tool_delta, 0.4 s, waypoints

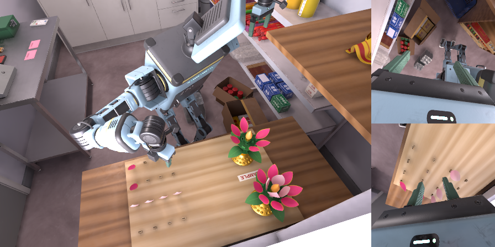R -141 706 340, -1 100 -2, 86 0 -52, 47. L 331 549 975, 0 100 0, -76 0 -65, 110. Base. Camera 890, -6 81 59, 100 7 0

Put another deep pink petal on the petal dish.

R415437563499502438500 L500500500500500500500
